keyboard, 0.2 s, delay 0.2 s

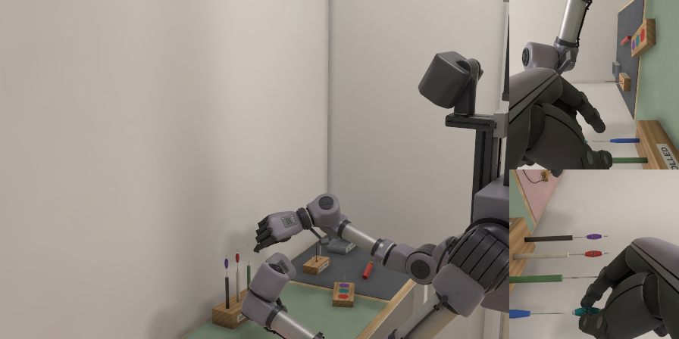R 1 705 1898, -72 60 34, -58 -26 -77, 0, tips 14 36 125, 21 55 126, 5 44 67, -11 41 60, -27 39 55. L 28 740 1726, -41 54 73, -73 27 -62, 10, tips 15 -29 125, 22 -64 126, 5 -44 74, -11 -40 66, -27 -38 59. Base. Camera 882, 0 24 97, 100 2 0

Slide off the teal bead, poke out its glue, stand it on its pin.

-
